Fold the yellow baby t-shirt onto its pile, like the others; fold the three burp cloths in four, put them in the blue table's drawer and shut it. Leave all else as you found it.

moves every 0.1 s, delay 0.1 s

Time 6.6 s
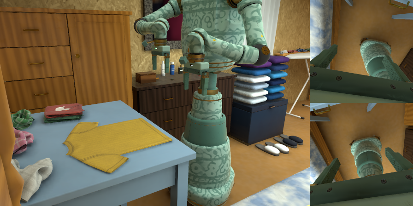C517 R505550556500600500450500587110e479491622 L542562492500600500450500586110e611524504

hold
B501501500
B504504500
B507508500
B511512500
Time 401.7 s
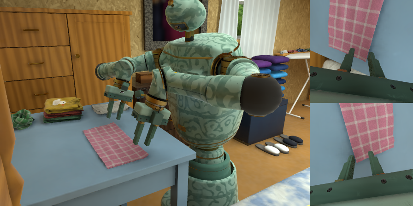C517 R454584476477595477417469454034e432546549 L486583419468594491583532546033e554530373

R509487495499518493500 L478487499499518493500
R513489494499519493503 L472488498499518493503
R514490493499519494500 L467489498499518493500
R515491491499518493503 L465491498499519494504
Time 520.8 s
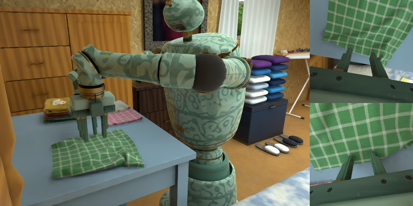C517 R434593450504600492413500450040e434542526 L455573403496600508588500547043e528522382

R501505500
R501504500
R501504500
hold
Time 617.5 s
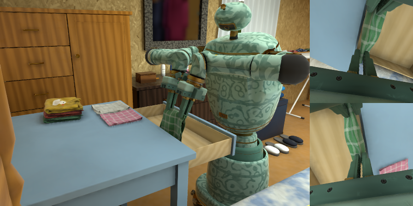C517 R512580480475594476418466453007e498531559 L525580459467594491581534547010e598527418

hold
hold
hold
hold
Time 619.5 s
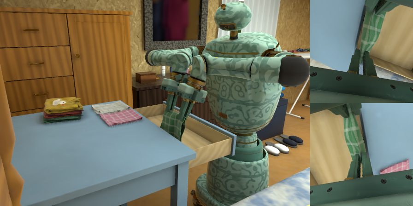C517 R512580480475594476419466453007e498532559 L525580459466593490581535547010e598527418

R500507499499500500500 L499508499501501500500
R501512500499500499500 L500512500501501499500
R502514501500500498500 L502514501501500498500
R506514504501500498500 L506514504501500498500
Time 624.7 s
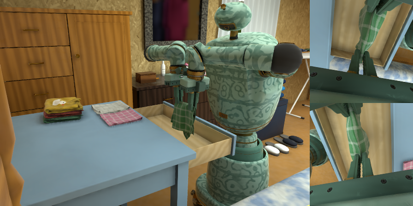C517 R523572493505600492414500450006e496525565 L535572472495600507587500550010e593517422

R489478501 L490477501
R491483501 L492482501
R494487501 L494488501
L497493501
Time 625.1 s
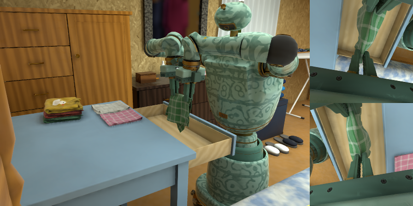C517 R519564494505600492414500450006e496520566 L531565472495600507587500550010e590513424

R500497500
R501499500
hold
hold
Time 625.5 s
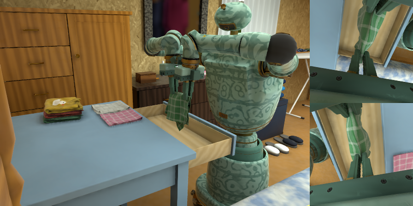C517 R519564493505600492414500450006e496519566 L531564473495600507587500550010e590512424

hold
hold
hold
hold
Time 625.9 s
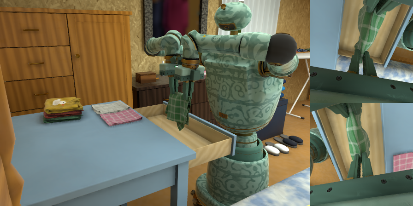C517 R519564493505600492414500450006e496519566 L531564473495600507587500550010e590513424

hold
L500500499500500500529
L500499498501500500532
L501497497502500501500
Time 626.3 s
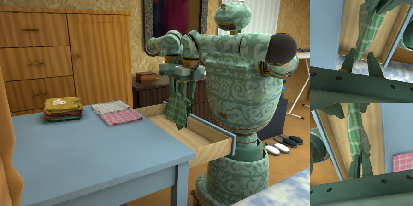C517 R519564493505600492414500450006e496519566 L531564472495600507587500550042e590513424

L503493495504500502500
L506490493505500502500
L507487491505500503504
L508489491506500503500
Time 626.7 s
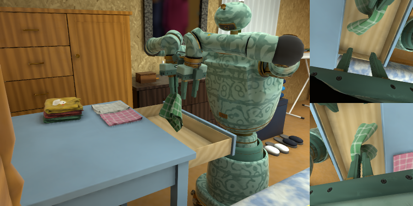C517 R519564493505600492414500450006e496519566 L533560469492599514586500550046e596514421

L508492490506500503500
L507496490508500504500
L507498491509500505503
L508499491510500506500
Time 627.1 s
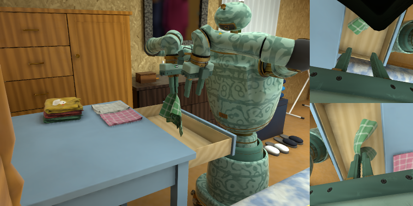C517 R518564493505600492414500450006e496519566 L536558465486596525586500550049e605518416

L508500491510500506500
L507501491509500505500
L507501492508500504500
L506501493507500503500
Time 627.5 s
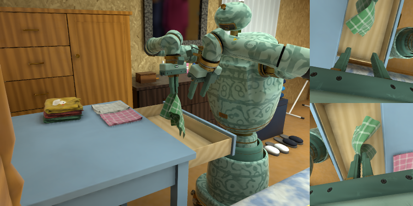C517 R519564493505600492414500450006e496519566 L538559462479591535586500550049e613523413

L504501495505500503500
L502501497
hold
hold
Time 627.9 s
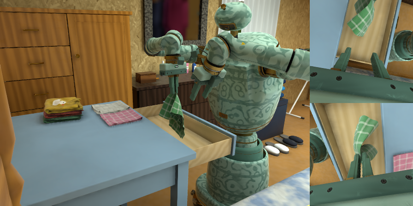C517 R519564493505600492414500450006e496519566 L540559460476588541587500550049e618526412

hold
hold
hold
hold
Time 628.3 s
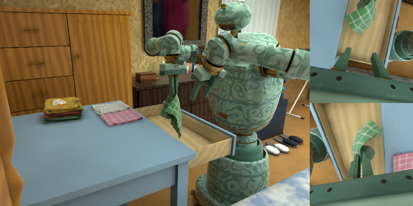C517 R519564493505600492414500450006e496519566 L540559460477588541587500550049e618526412

hold
hold
hold
hold
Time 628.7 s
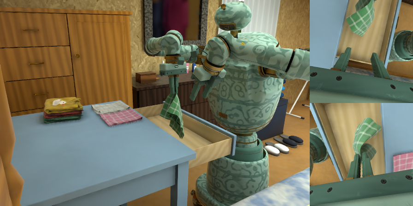C517 R519564493505600492414500450006e496519566 L540559460477588541587500550049e618526412

hold
hold
hold
hold
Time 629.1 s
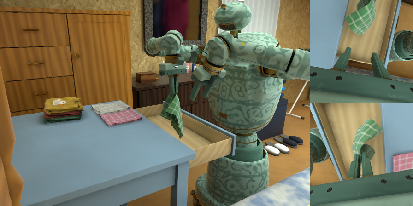C517 R519564493505600492414500450006e496519566 L540559460477588541587500550049e618526412

hold
hold
hold
hold
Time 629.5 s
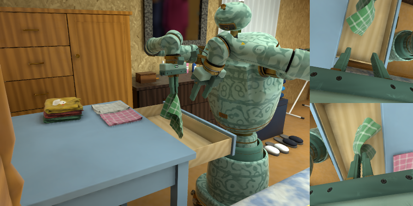C517 R519564493505600492414500450006e496519566 L540559460477588541587500550049e618526412

hold
hold
hold
hold
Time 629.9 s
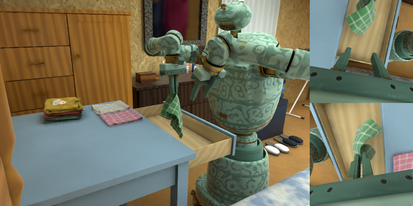C517 R519564493505600492414500450006e496519566 L540559460477588541587500550049e618526412

hold
hold
R500500500500497500500 L500500501501502500500
R500500500500494500500 L499500501502503501500
R501499500500490500500 L498501501503505501500
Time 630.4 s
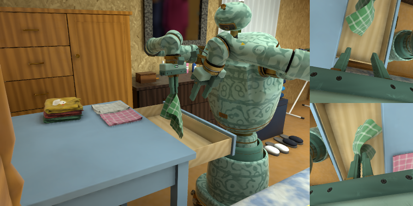C517 R518564493505600493415500447006e496520566 L539559460477588542587500549049e618526412

R501499500500488500500 L498502501504507502500
R501499501500487501500 L497502501504508502500
R500500501500487501500 L496502502505508502500
R501499500500487500500 L496502503504507502500
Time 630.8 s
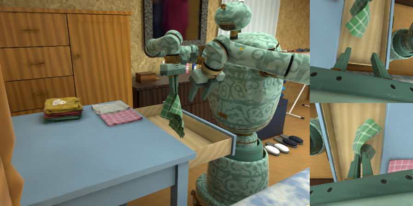C517 R519564493505600494427500432006e496521565 L538560460480584550592499539049e616529412

R500499500500486500500 L497503503504507501497
R500499500500486500500 L497503503504508501500
R500500501500487500500 L496503503504508502500
R501500501500487500500 L496502504504507502500
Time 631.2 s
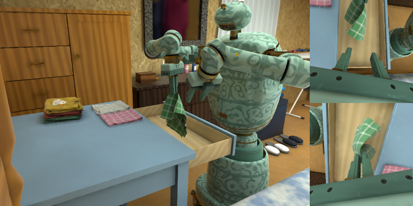C517 R518564493507600495440500420006e496523564 L536562461484581556596499529046e614531412

R501500500500486500500 L497502504505507502500
R501499500500487500500 L497503504505508501500
R501499500500487500500e501507496 L496503504504508500500
R500499501500487500500 L495503506504507500500
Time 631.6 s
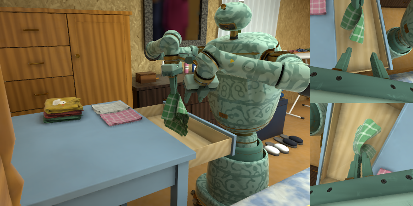C517 R519564493508600496456500410006e496525563 L535563462489577563598499518046e611534413

R500500501500486500500 L496503507504507501500
R500499500500486500500 L496503507505507501500
R501499500500487500500 L495503508505508500500
R501500500500487500500 L494503508504508500500
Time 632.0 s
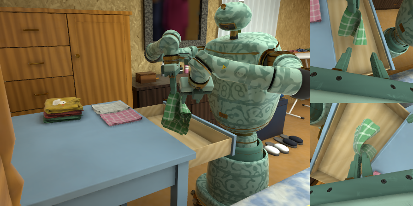C517 R519564493508600498475500403006e497527562 L533564465495573568600499508046e606536415

R500500501500487500500 L494503509504507500500
R500499500500488500500 L495503509504506501500
R501499500500489500500 L496503508504506501500
R501499500500491500500 L497501506503505500500e489508505
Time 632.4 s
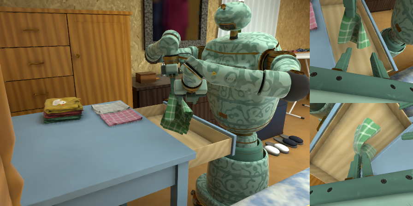C517 R519564493509600500494500400006e497529561 L530566469503568573600500497046e599539417

R501500501500494501500 L497501504502504500500e491510505
R500500501500497501500
hold
L501499501
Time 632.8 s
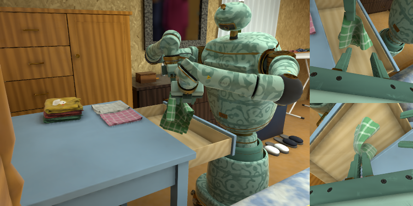C517 R519564493508600500500500400006e497529560 L529566470505567574600500493046e596541419

R501499500
hold
hold
hold
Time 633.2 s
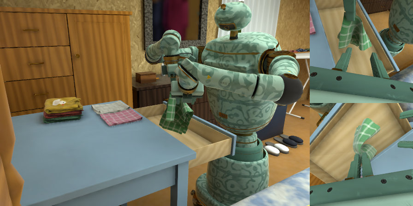C517 R519564493508600500500500400006e497529560 L529566470505567574600500493046e596541419

hold
hold
hold
hold
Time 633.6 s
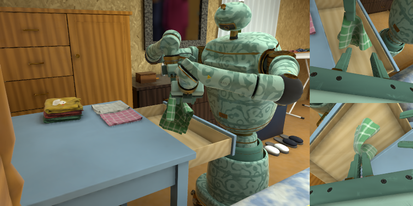C517 R519564493508600500500500400006e497529560 L529566470505567574600500493046e596541419

hold
hold
hold
hold
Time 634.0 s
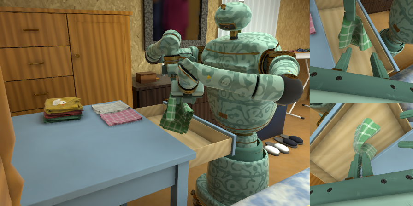C517 R519564493508600500500500400006e497529560 L529566470505567574600500493046e596541419

hold
hold
hold
hold
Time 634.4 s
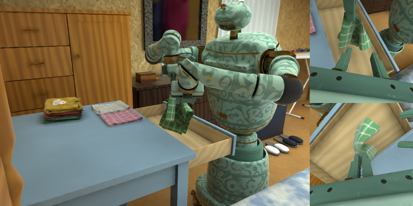C517 R519564493508600500500500400006e497529560 L529566470505567574600500493046e596541419

hold
hold
hold
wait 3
L502500502500497500500
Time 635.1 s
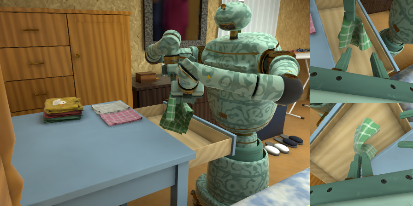C517 R519564493508600500500500400006e497529560 L529566470505567574600500493046e596541419

L504501504500494500503
L507503506500491500500
L508504507500489500503
L508505508501487500500
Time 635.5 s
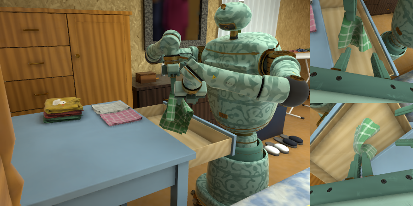C517 R519564493508600500500500400006e497529560 L531568472497567574600500505052e602543416

L507506508501487501503
L506506509501487501500
L506506509500487500500
L505507509500487500500
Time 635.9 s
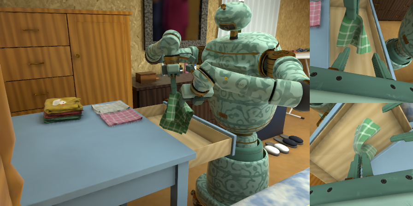C517 R519564493508600500500500400006e497529560 L534570475482566573597500524055e611546414

L505507509500488500500
L504508510501490500500
L503509512501491500500
L501510512500491500500
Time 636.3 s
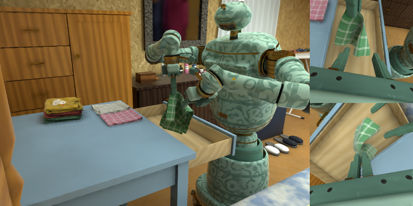C517 R519564493508600500500500400006e497529560 L535574479471566570592500539055e617548413

L499510511500492501500
L497510511500495501500
L495510510500498500500
L494509510
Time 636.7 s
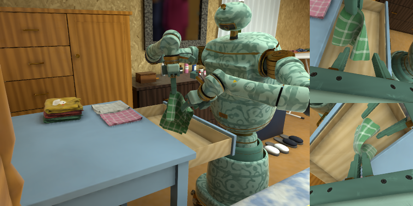C517 R519564493508600500500500400006e497529560 L534578484465566567589500546055e616550414

L495508509500499500500
L497506507
L498504505
L499502503
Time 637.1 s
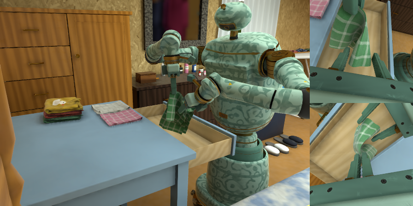C517 R519564493508600500500500400006e497529560 L532581487465565567588500547055e613552415

hold
hold
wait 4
L500501501499500500495
L499502502499500500485
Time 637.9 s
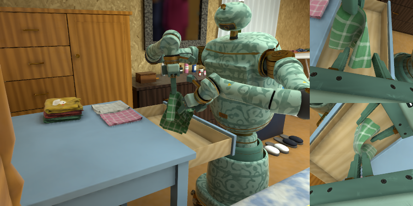C517 R519564493508600500500500400006e497529560 L531582487465566566588500547053e613552415

L499502503500500500500
L500501503
L500501502
hold
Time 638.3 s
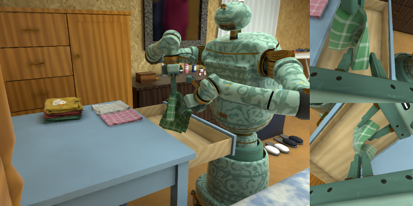C517 R519564493508600500500500400006e497529560 L531583488465566566588500547040e612552415

hold
L501499501500500500490
L501499501500500500490
L500499500500500500496
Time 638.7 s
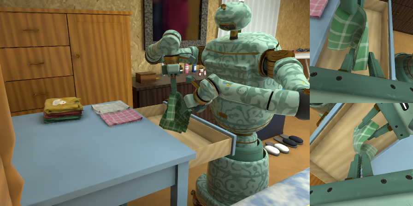C517 R519564493508600500500500400006e497529560 L531583488465566567588500547030e612552415

hold
hold
hold
L501500501500500500490
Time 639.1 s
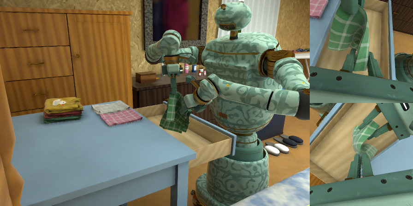C517 R519564493508600500500500400006e497529560 L531583488465566567588500547028e612552415

L501500501500500500490
L501499500500500500497
L500499500
hold
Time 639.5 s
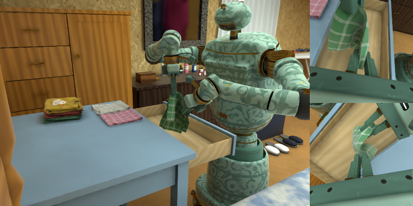C517 R519564493508600500500500400006e497529560 L531583488465566567588500547015e612552415

hold
L501500500500500500493
L501499500500500500493
L501499501500500500495
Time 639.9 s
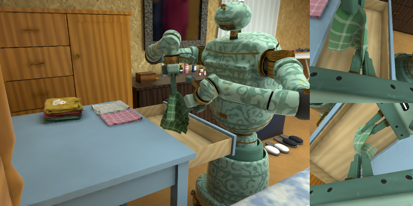C517 R519564493508600500500500400006e497529560 L531583488465566567588500547007e612553415

hold
hold
hold
hold
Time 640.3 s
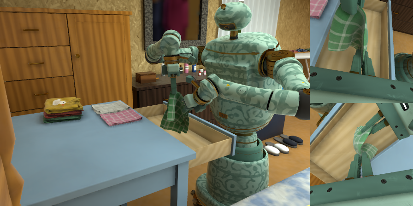C517 R519564493508600500500500400006e497529560 L531583488465566567588500547005e612552415

hold
hold
hold
hold
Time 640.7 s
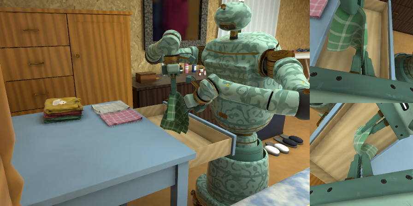C517 R519564493508600500500500400006e497529560 L531583488465566567588500547005e612552415

hold
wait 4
R500499501500502500500 L500498498499499500500
R500498500500505499500 L501496496498499499500
R499497500500509499500 L501494494496500499500
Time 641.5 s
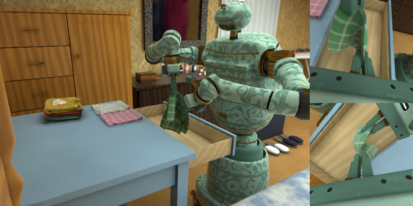C517 R519564493508600500499500400006e497529560 L531582488465566566588500547005e612552415

R499496500500511500500 L501493493496500498500
R499495500500512500500 L501492492495500498500
R499495499500512500500 L501491492495499498500
R499496499500513500500 L501491492495499498500
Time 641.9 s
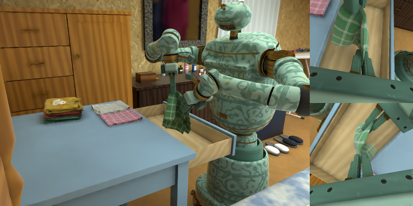C517 R518563493509600499485500401006e497527561 L531580485466571562588500547005e612549415

R499496500500513500500e499498502 L501491492495500497500
R499496500500512500500e499499503 L500491492495500497500
R499496500500512500500 L499490493494499497500
R499496500500512500500 L500489493493499496500
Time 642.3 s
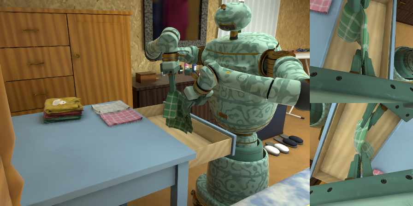C517 R517561493508600497465500406006e497524562 L531576481469577556588500548005e609543414

R499496500500512500500 L500489493493500496500
R498496500500512500500 L499490493493500496500
R498496499500513500500 L499489493493500497500
R499496500500513500500 L499489493493500496500
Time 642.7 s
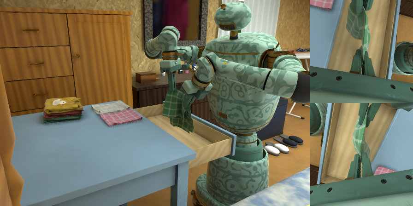C517 R517560492508600496449501414006e497522563 L531572478473584548587500549005e606537415

R499495500500512500500 L499489494492499496500
R499496500500512500500 L498489494492499496500
R499496500500512500500 L498489494492500496500
R499496499500512500500 L498489494492500496500
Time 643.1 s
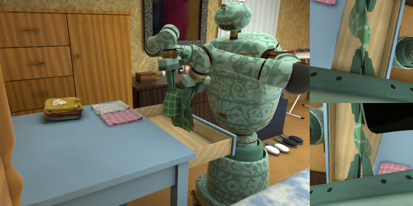C517 R516558492507600494434501425006e497519564 L530567475478590538587500549005e601530416

R499496499500512500500 L498488494492499496500
R499496500500512501500 L498487495491499495500
R499496500500510501500 L497486495491500495500
R499495500500509500500 L497485495490500495500
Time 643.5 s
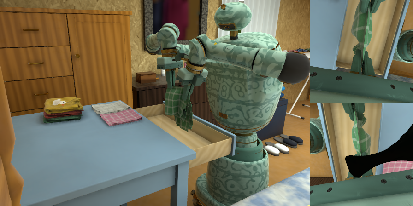C517 R515557491506600493422500437006e497516564 L529562473484595527587500550005e596522419

R499495499500508500500 L496485495490499494500
R498495500500507500500 L496485495490499494500
R499496500500506500500 L496486496491499495500
R499497500500505500500 L497489497493500497500
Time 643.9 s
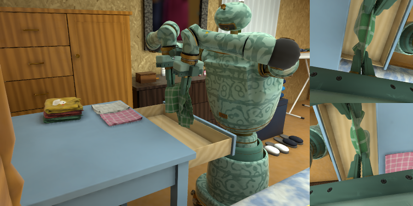C517 R515555491505600493416500445006e498514564 L528557471491598515587500550005e591515423

L498492498494500498500
L499495499
R500499501
hold
